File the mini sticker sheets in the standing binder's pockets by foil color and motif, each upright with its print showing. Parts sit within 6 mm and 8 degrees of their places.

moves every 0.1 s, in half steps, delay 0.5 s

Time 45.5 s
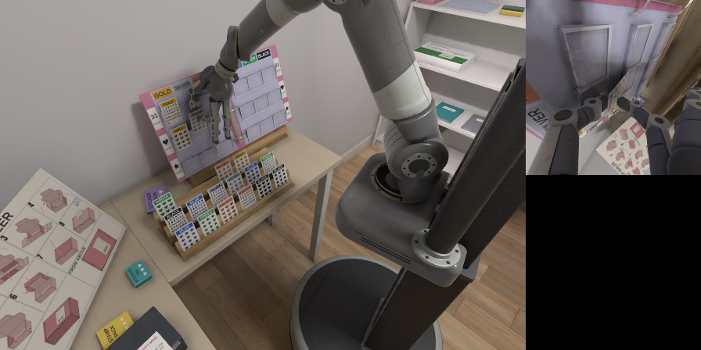C544 R444633465443582507562548438012t500481676i530622660m500516678r470621660e539525396

R511462488495502497500
R526460469486504488500
R526472445480506484500i500503497
R509492424479506481500
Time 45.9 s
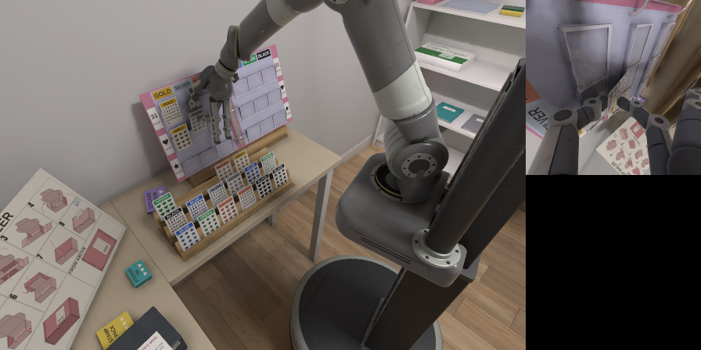C544 R445632464443582507562548438013t500481676i530622660m500516678r470625657e539525396

R484516414481504482500
R463534413484502484500
R450544417486500488500i500503497
R448544418488500489500
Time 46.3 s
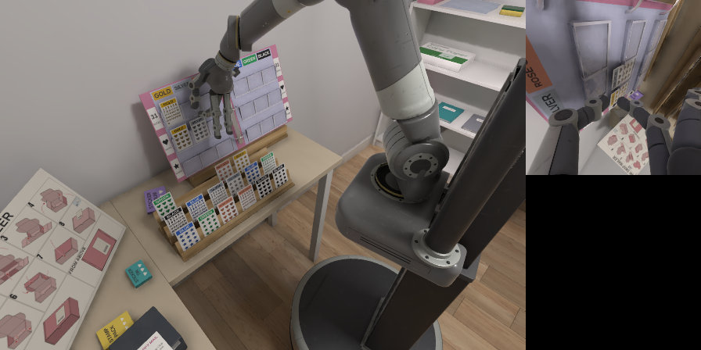C544 R447625461446584504563543435012t500481676i530622660m500516678r470625657e543522393

R448544418490500490500
R448544418490498490500i500503497
R449544419488500492500
R449544419488500492500i500503497
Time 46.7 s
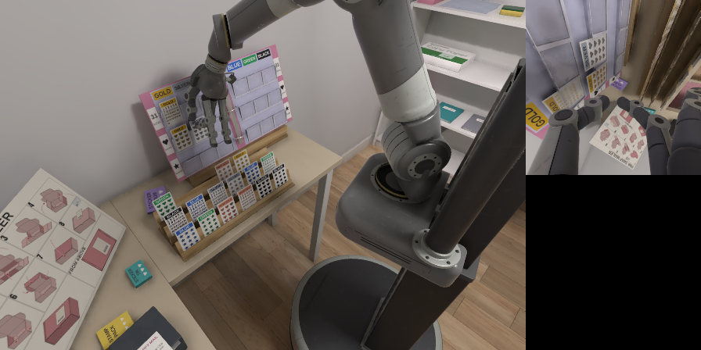C544 R445628443456590493564526428012t500482676i530621660m500516678r470625657e540523387

R451546420490500490500i500503497
R451554423490500490500i500503497
R463558441492500494500i500507494
R478558468494500498500
